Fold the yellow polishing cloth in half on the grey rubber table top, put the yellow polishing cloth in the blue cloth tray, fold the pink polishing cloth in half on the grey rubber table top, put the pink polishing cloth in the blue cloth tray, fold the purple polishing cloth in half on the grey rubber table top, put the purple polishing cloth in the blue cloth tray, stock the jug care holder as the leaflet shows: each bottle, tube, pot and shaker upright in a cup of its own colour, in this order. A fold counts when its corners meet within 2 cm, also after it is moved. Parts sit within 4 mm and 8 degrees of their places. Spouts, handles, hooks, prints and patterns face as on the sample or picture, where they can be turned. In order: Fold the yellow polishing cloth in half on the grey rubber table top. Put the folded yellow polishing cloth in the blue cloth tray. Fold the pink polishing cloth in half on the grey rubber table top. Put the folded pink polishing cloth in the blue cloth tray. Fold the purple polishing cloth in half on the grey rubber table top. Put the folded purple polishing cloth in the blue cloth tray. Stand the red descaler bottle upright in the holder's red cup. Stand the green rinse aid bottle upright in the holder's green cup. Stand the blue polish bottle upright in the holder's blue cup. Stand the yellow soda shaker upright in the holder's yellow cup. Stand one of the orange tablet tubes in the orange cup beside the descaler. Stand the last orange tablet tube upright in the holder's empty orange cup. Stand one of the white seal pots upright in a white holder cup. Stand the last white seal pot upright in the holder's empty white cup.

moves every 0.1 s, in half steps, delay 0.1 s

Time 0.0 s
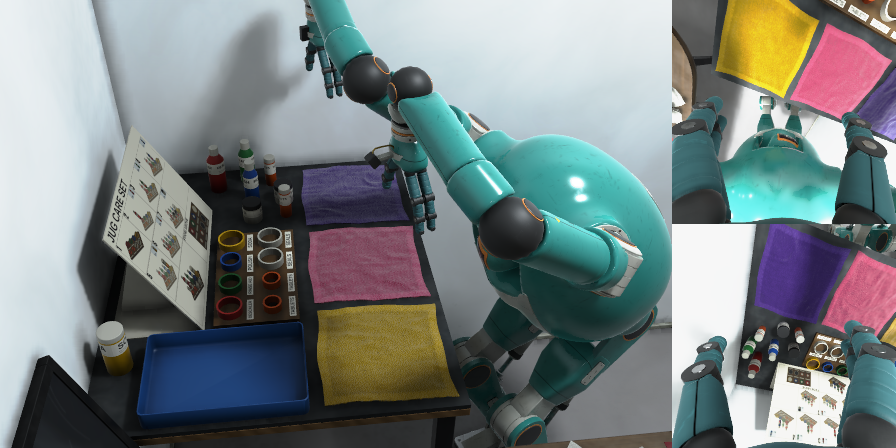C538 R492694642500600500541500409126t500425646i512574647m488574647e516663577 L531700525500600500458500591126t500575645i512426647m488426647e565667463

hold
B499502499
B496506496
B491511492
B487516487
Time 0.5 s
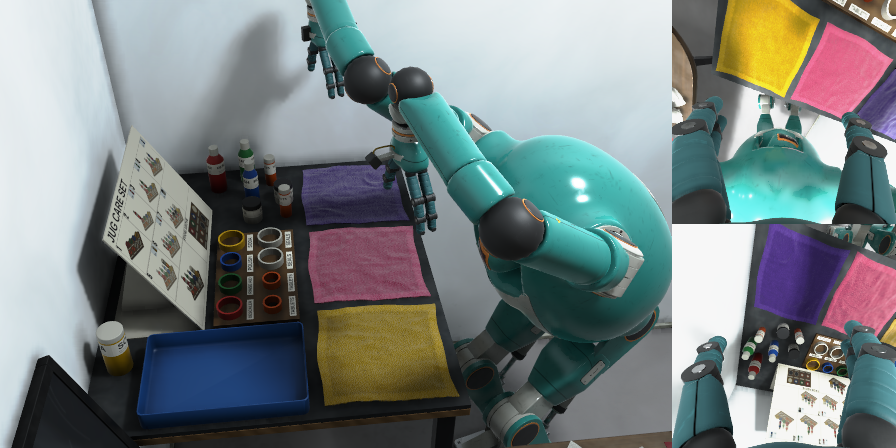C538 R495694643500600500540500408126t500425646i512574647m488574647e518663577 L533700525501600500459500591126t500575645i512426647m488426647e566667462

B483522484
B480526481
B478530478
B476533475
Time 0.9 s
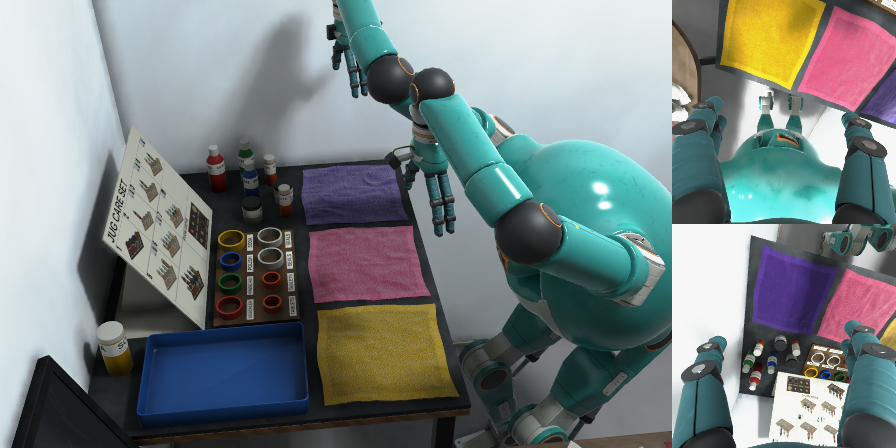C538 R510694643500600500535500407126t500425646i512574647m488574647e528663577 L542700523501600500464500593126t500575645i512426647m488426647e571667460

B474535474
B473536473
B473536474
B474536474
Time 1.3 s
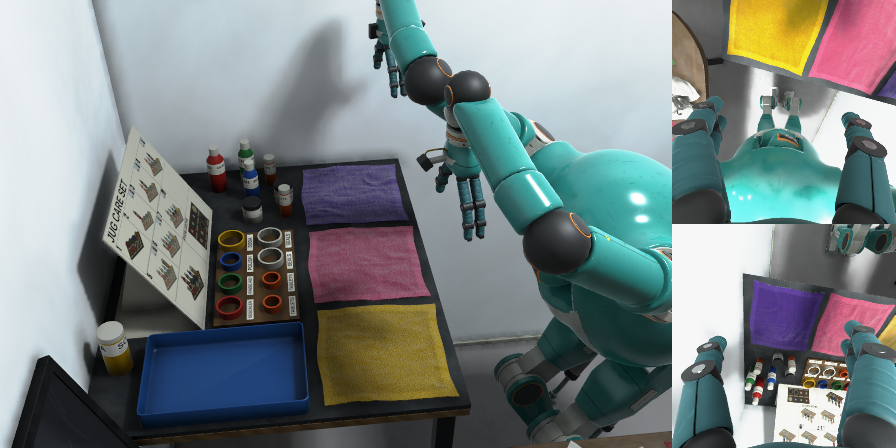C538 R534694641500600500528500404126t500425646i512574647m488574647e545663574 L556700520500600500471500596126t500575645i512426647m488426647e579667455

B475534475
B477531476
B479528479
B482524482
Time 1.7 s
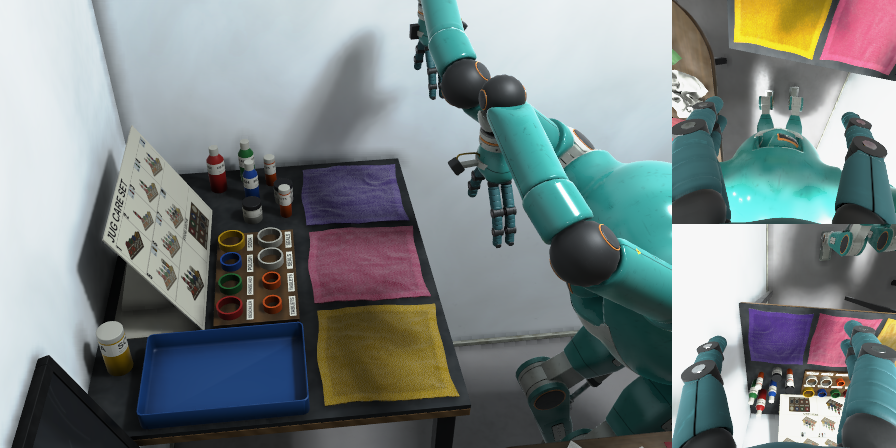C538 R558694638500600500520500402126t500425646i512574647m488574647e566663569 L570700515500600500479500598126t500575645i512426647m488426647e589667447

B485519486
B489515489
B493509493
hold
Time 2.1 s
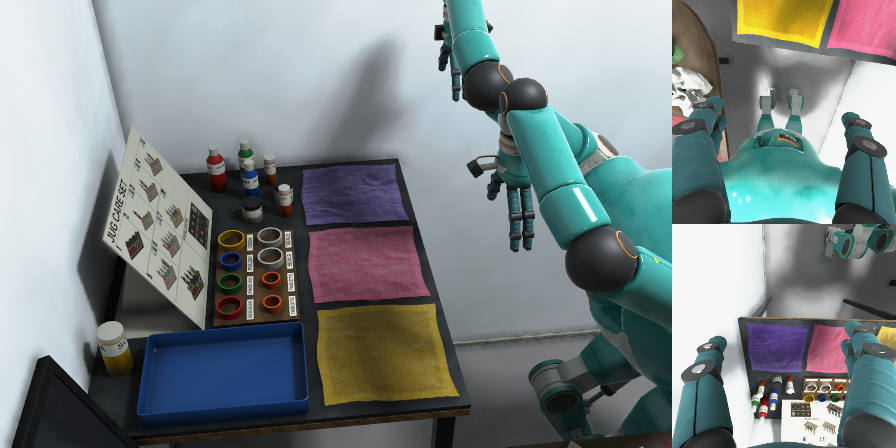C538 R568694636500600500517500401126t500425646i512574647m488574647e573663567 L576700512500600500483500598126t500575645i512426647m488426647e592667444

hold
hold
hold
hold
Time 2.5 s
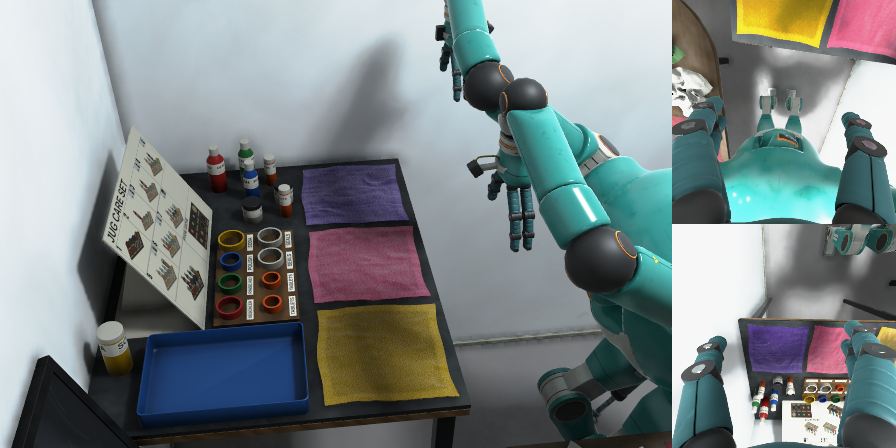C538 R568694636500600500516500401126t500425646i512574647m488574647e574663567 L576700513500600500483500599126t500575645i512426647m488426647e592667444

hold
hold
L494504497500496500500t500496500i500504500m500504500
L487508493500492500500t500488500i500512500m500512500
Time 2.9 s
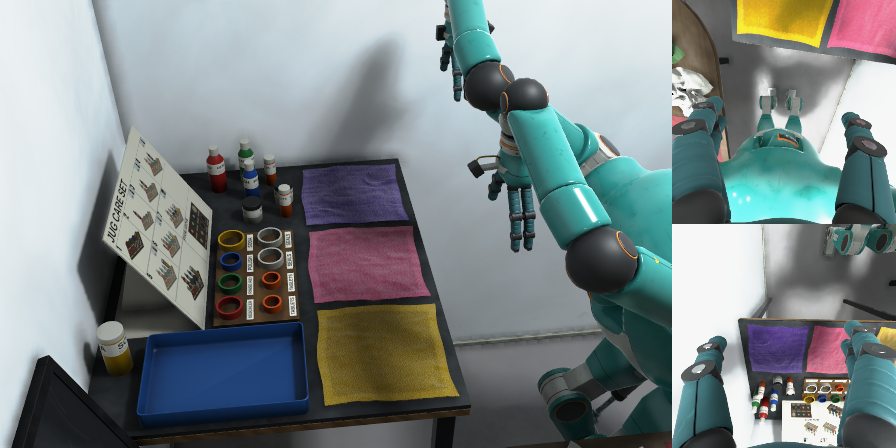C538 R568694636500600500516500401126t500425646i512574647m488574647e574663567 L576700512500600500483500598126t500575645i512426647m488426647e592667444

L482514490500490500500t500488500i500512500m500512500
L475518485500486500500t500490500i500511500m500511500
L468522481500480500500t500493500i500511500m500511500
L462526478500476500500t500494500i500511500m500511500
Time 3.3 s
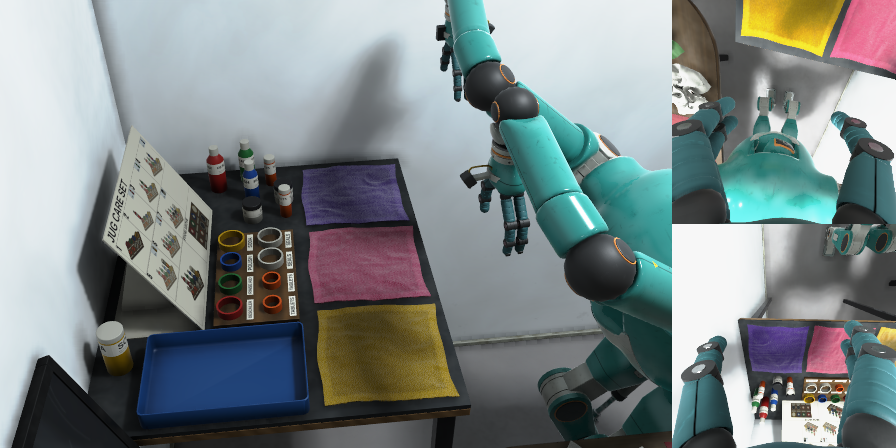C538 R568694636500600500516500401126t500425646i512574647m488574647e574663567 L570704509500600500471500596102t500561646i512441647m488441647e591670442

L458530477500474500500t500494500i500511500m500511500
L452534474500472500500t500494500i500511500m500511500
L452534474500470500500t500493500i500511500m500511500
L451534472500470500500t500492500i500511500m500511500
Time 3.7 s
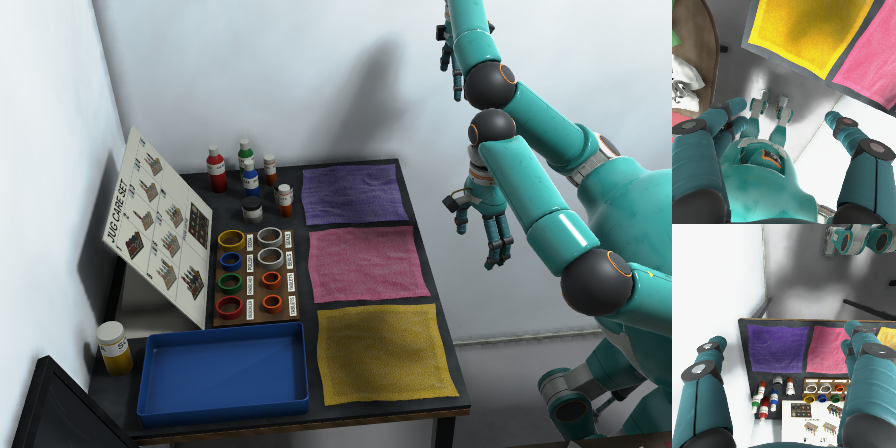C538 R568694636500600500516500401126t500425646i512574647m488574647e574663567 L561710504501600500454500589085t500555646i512453647m488453647e590673439

L452532474501472501500t500491500i500512500m500512500
L454534472500472503500t500491500i500511500m500511500
L454532472499470501500t500491500i500505500m500505500e497510491
L452532474500470500500t500492500i500504500m500504500
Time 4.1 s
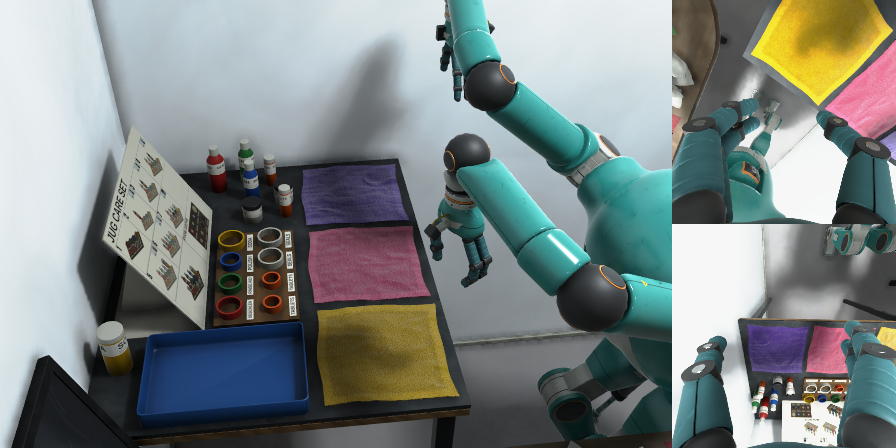C538 R568694636500600500516500401126t500425646i512574647m488574647e574663567 L550719497500600500433500574060t500543646i512467647m488467647e588677436

L452534474500470500500t500489500
L452534474500472500500t500493499i500508499m500508499
L452534474500472500500t500497500i500501500m500501500
L452534474500470500500t500493499i500505499m500505499
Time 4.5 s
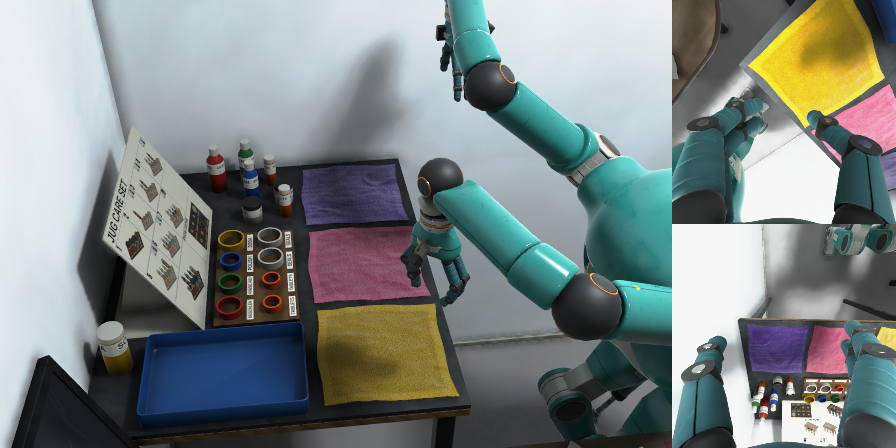C538 R568694636500600500516500401126t500425646i512574647m488574647e574663567 L539726491501600500418501558046t500534646i512471647m488471647e586681435

L451534472499470501500t500498500i500498500m500498500
L451532472500470503500
L452532474501472501500
L454534472500472500500
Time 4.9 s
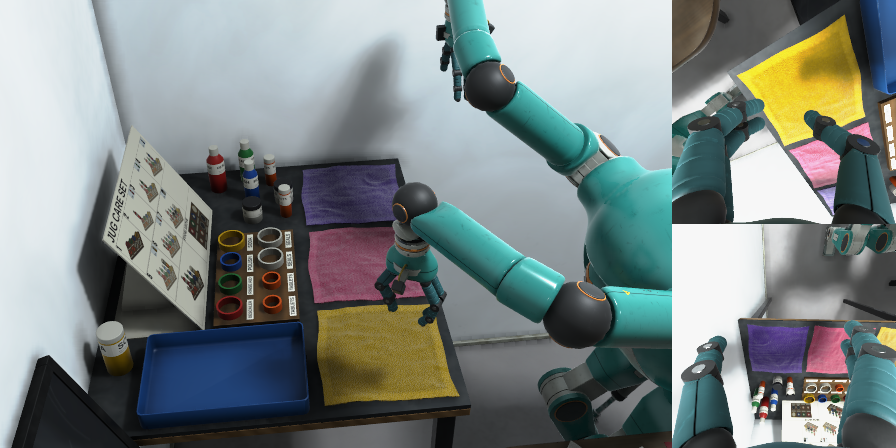C538 R568694636500600500516500401126t500425646i512574647m488574647e574663567 L530733486500600500408500540044t500532645i512470646m488470646e585685435

L452534474500470500500
L452534474499470501500
L452534474499470501500
L452532474500472500500
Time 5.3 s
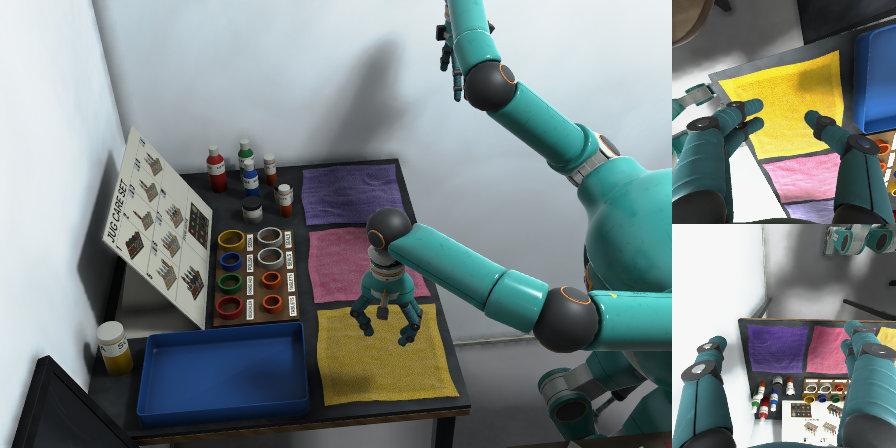C538 R568694636500600500516500401126t500425646i512574647m488574647e574663567 L520740480500600500402500519045t500532646i512470646m488470646e582690438

L457530475501474501500
L461528477500476503500
L465524481499480501500
L472520485500482500500
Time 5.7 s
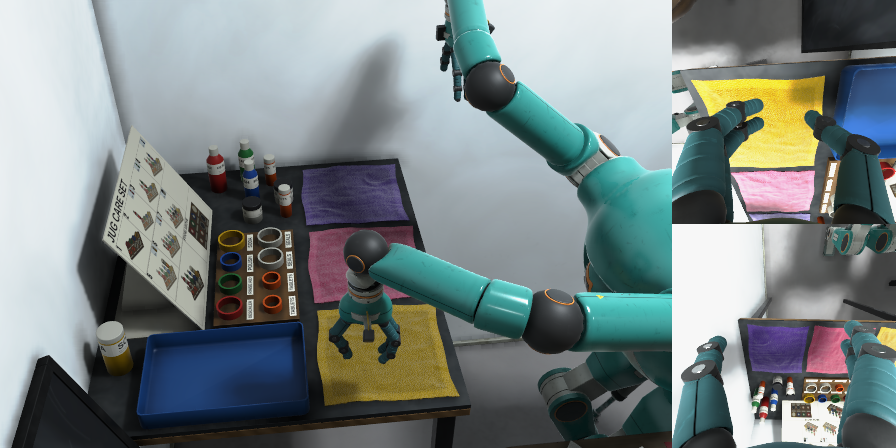C538 R568694636500600500516500401126t500425646i512574647m488574647e574663567 L510747474500600500400500498045t500532646i512470646m488470646e578696444

L479514490500488500500
L486510491500492500500
hold
L499502499
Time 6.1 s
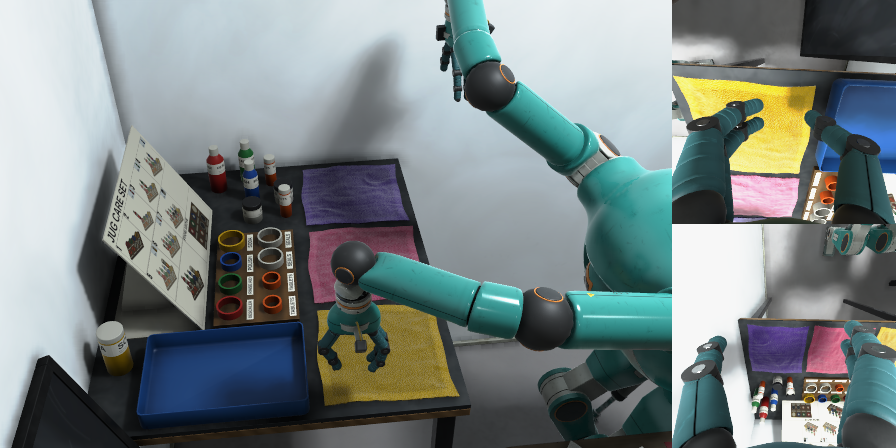C538 R568694636500600500516500401126t500425646i512574647m488574647e574663567 L506750472500600500400500491045t500532646i512470646m488470646e576698446

hold
hold
R500494514514498495500t500504500i500496500m500496500
R501486527528496489500t500512500i500488500m500488500
R500482528534494486500
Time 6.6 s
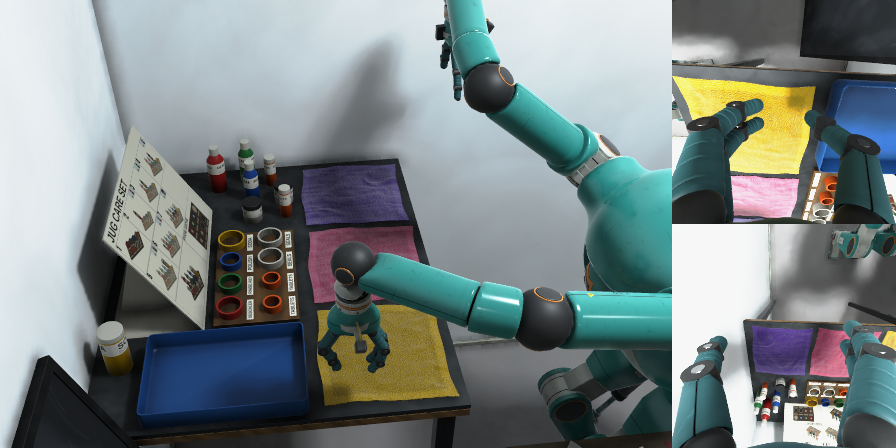C538 R568693638502600507518506402126t500427646i512571647m488571647e573664567 L506750472500600500400500491045t500532646i512470646m488470646e576698447

R501480527534494486500t500510499i500489499m500489499
R500478525533494485500t500507499i500490499m500490499
R498474521531494484500t500506500i500489500m500489500
R495472518531492484500t500506500i500488500m500488500
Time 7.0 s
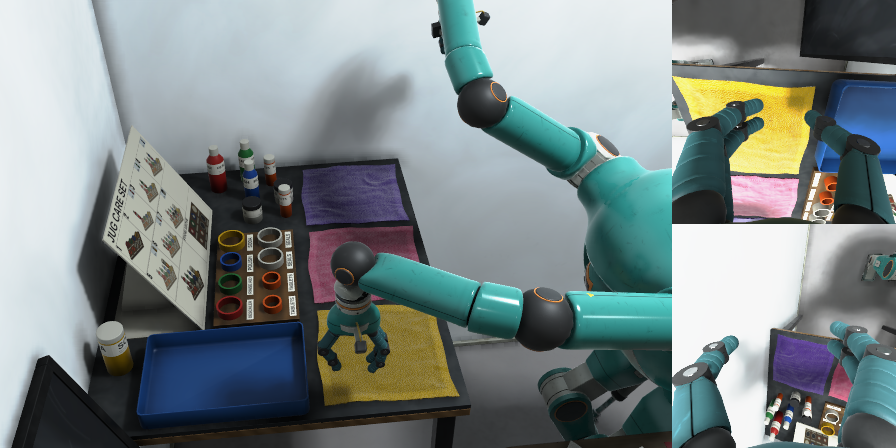C538 R568688645512594532524528407099t500440645i512556646m488556646e570670562 L506750472500600500400500491045t500532646i512470646m488470646e576698447

R494472514533492482500t500506500i500487500m500487500
R493472510531492481500t500507500i500488500m500488500
R490470507529492481500t500508500i500488500m500488500
R487468504529492481500t500509500i500488500m500488500
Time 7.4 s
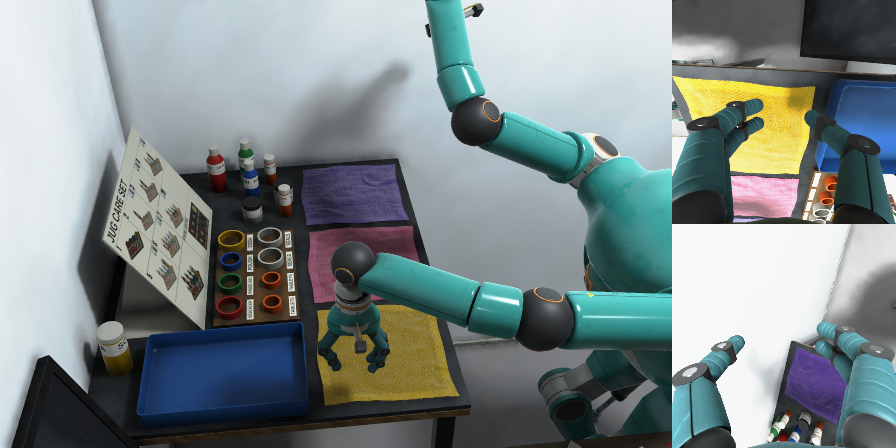C538 R567681648522581554534545418078t500448645i512542646m488542646e567677557 L506750472500600500400500491045t500532646i512470646m488470646e576698447

R484468501530492479500t500509500i500495500m500495500
R484468498527492479500t500509500i500495500m500495500
R482468495526490478500t500509500i500496500m500496500
R479470493527490476500t500508500i500499500m500499500
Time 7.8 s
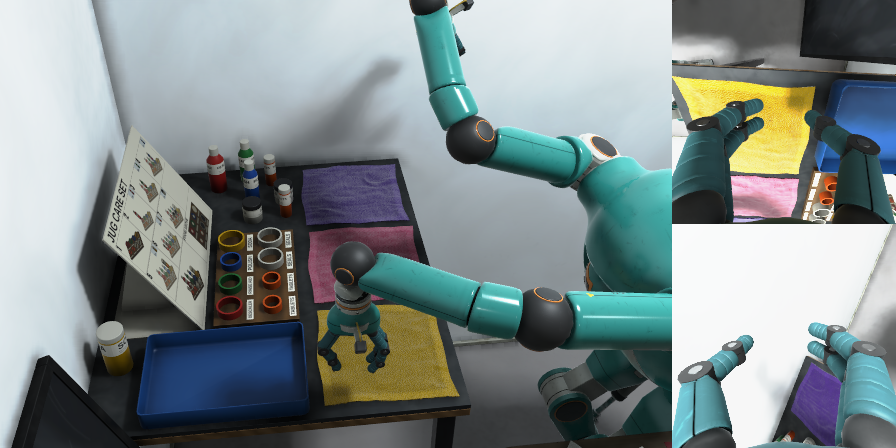C538 R564674649529564571547555431059t500458646i512534647m488534647e565684553 L506750472500600500400500491045t500532646i512470646m488470646e576698447

R475470488527492476500t500508499i500492499m500492499
R473470484527492476500t500503500i500499500m500499500
R471472481527492476500t500505499i500496499m500496499
R469474480524492476500t500517497i500489498m500489498e498538480
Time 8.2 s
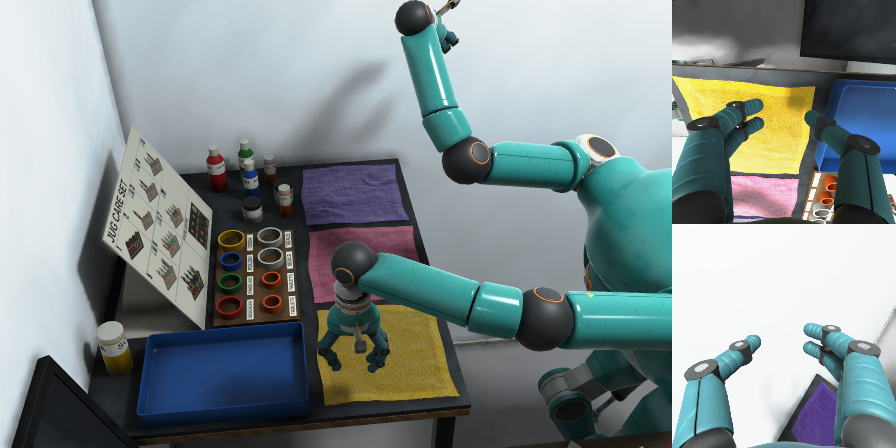C538 R559667646533542584562558447047t500466645i512529646m488529646e563693549 L506750472500600500400500491045t500532646i512470646m488470646e576698447

R466476477525490474500t500502500i500502500m500502500e499536479
R465478473525490474500t500498501i500504501m500504501
R462478470526492475500
R461482468524492476500
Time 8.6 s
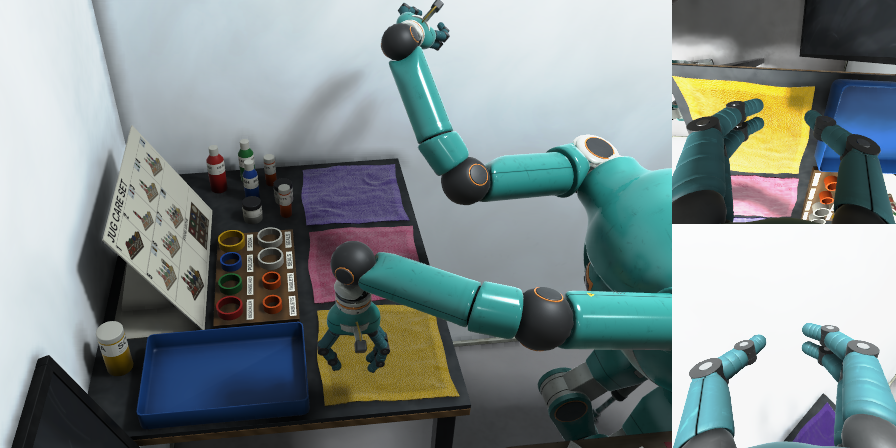C538 R550660640533516593577553464044t500469645i512530646m488530646e562704543 L506750472500600500400500491045t500532646i512470646m488470646e576698446

R460484467525492474500
R458488465525492474500
R457490464525492474500
R455490462525492474500
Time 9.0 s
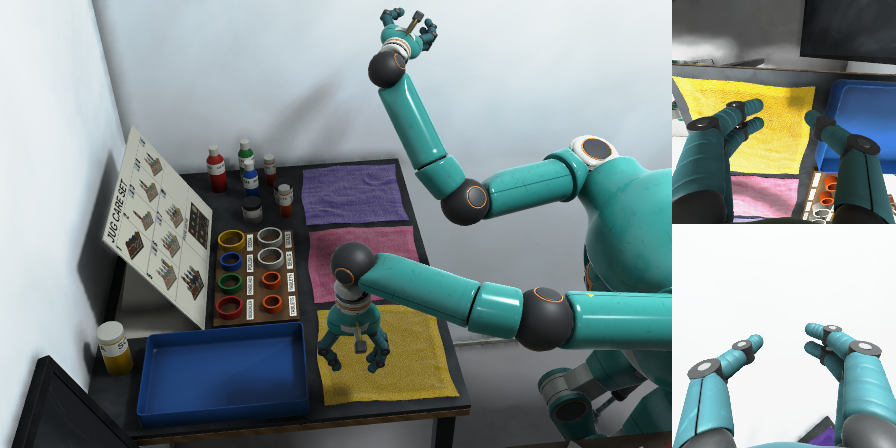C538 R541656632528492596588541478046t500468645i512531647m488531647e563715540 L506750472500600500400500491045t500532646i512470646m488470646e576698447

R455490462523494475500
R454490461525494474500
R455488465526492475500
R455486465526492475500
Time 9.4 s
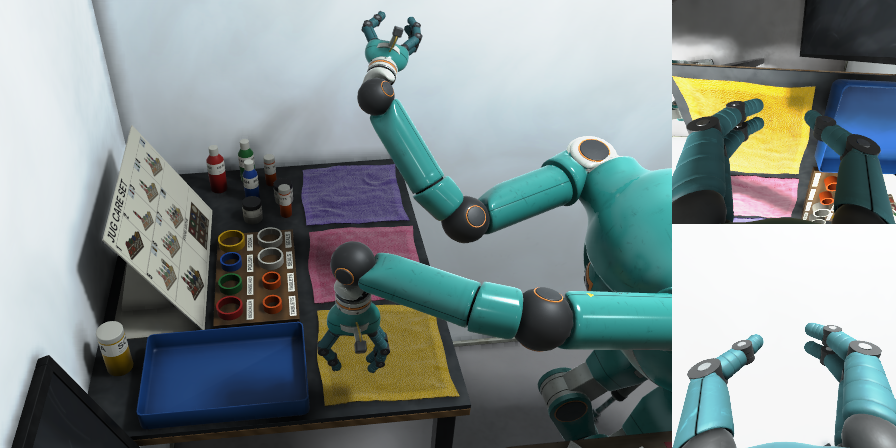C538 R532654625521473594595528487046t500468645i512531647m488531647e563722539 L506750472500600500400500491045t500532646i512470646m488470646e576698447

R457482467527494476500
R457480470529494478500
R458476474527492479500
R459472475527492479500
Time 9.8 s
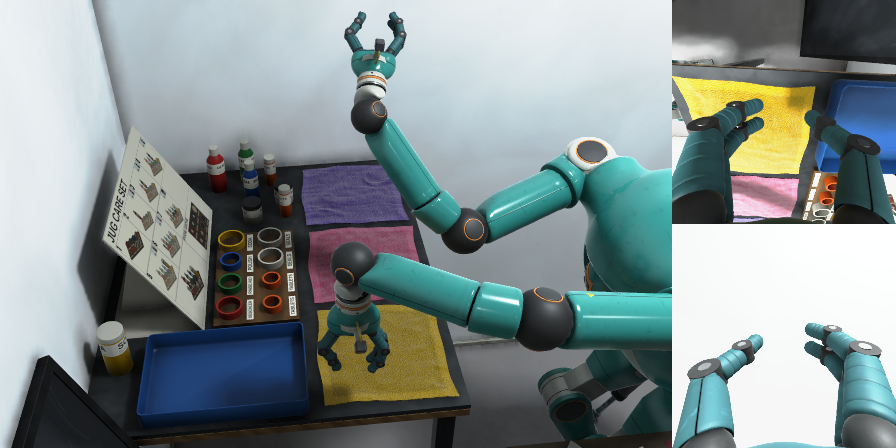C538 R522649617509451587599513497046t500468645i512531647m488531647e563730540 L506750472500600500400500491045t500532646i512470646m488470646e576698447

R461468474530494479500
R462468475531494481500
R464466477531494481500
R465466475531494481500
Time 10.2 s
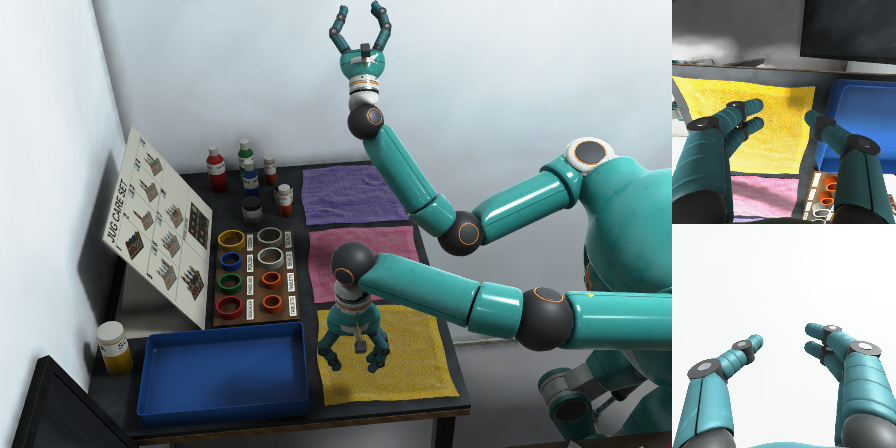C538 R513642611497432574600498503046t500468645i512531647m488531647e562734544 L506750472500600500400500491045t500532646i512470646m488470646e576698446

R467464474531496484500
R468466473533496485500
R471470475530496485500
R482482484520496489500
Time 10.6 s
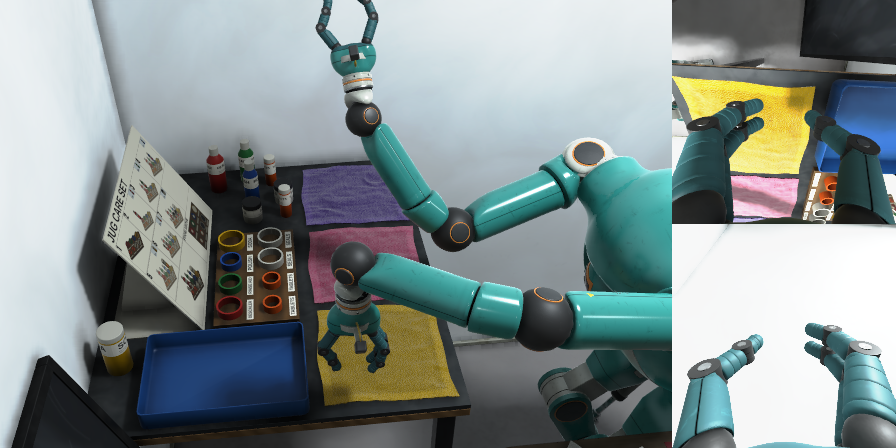C538 R505633604484417553598483503046t500468645i512531647m488531647e559738554 L506750472500600500400500491045t500532646i512470646m488470646e576698446

hold
hold
hold
R487490487514500495500
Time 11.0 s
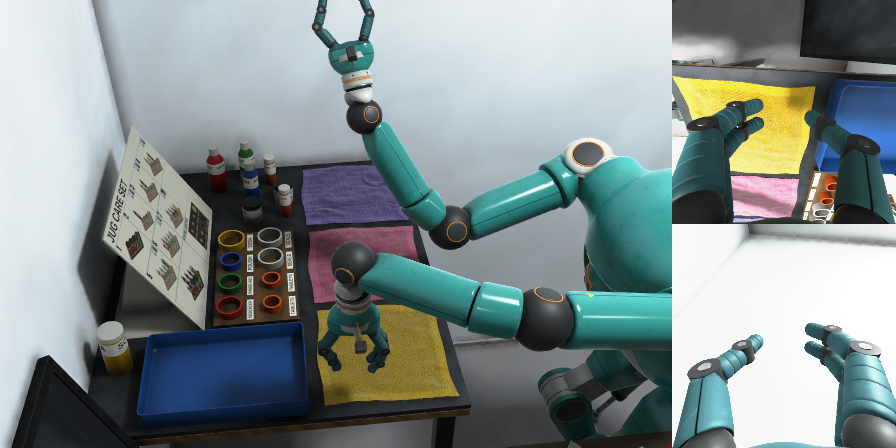C538 R504632604482416550598481504046t500468645i512531647m488531647e559739555 L506750472500600500400500491045t500532646i512470646m488470646e576698446

R475480474527498488500
R471480470531498486500
R472482466533498485500
R472486466534498484500
